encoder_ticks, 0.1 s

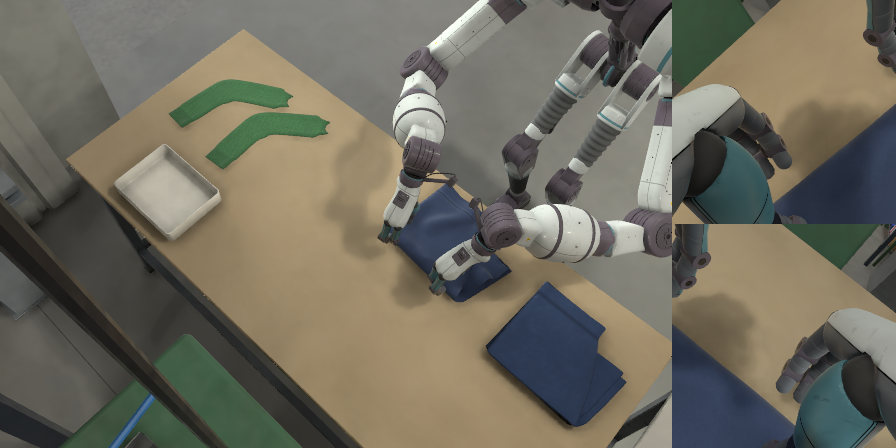R joints 71 19 -43 94 28 -86 33, 808 -22 67, -8 0 -100, 98 18 -8, 50, tips 21 23 153, 30 93 155, 6 93 154. L joints 68 32 -38 96 36 -81 27, 810 170 66, -8 0 -100, -98 16 8, 50, tips 21 -23 153, 30 -93 154, 6 -94 154. Torso joints 452. Base. Camera 1488 541 1677, -30 -38 -88, -76 65 -2
2852,2268,1557,3112,2361,1071,2422,50,21,23,153,30,93,155,6,93,154,2822,2414,1612,3142,2459,1123,2359,50,21,-23,153,30,-93,154,6,-94,154,452,0,0,2048

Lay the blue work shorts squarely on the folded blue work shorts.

2849,2268,1556,3109,2359,1078,2422,50,21,22,153,30,93,155,5,93,154,2820,2411,1610,3138,2455,1129,2359,50,21,-23,153,30,-93,154,6,-93,154,452,0,0,2048
